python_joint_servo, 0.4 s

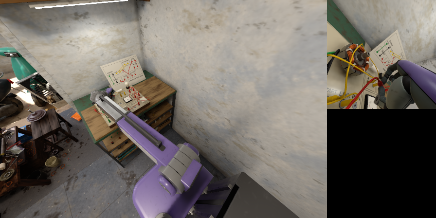R joints -8 87 210 -52 -60 41, 844 -34 999, 2 -49 -87, 90 -37 23, 0, tips 18 40 104, 20 60 104, 7 32 69, -8 28 64, -17 31 56. Torso joints 697. Base. Head -42 50. Camera 14 120 1673, 48 -43 -76, -67 -74 0
arm.servo_j([-0.134, 1.512, 0.210, -0.907, -1.045, 0.710])
arm.gripper.move(0.000)
arm.move_thumb(0.018, 0.040, 0.104)
arm.move_index(0.020, 0.060, 0.104)
arm.move_middle(0.007, 0.032, 0.069)
arm.move_ring(-0.008, 0.028, 0.064)
arm.move_little(-0.017, 0.031, 0.056)
torso.move(0.697)
base.move(0.000, 0.000, 0.000)
head.move(-0.734, 0.866)

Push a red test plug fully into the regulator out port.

arm.servo_j([-0.128, 1.397, 0.188, -0.942, -0.865, 0.386])
arm.move_thumb(0.019, 0.052, 0.096)
arm.move_index(0.021, 0.048, 0.097)
arm.move_ring(-0.008, 0.029, 0.062)
arm.move_little(-0.016, 0.031, 0.057)
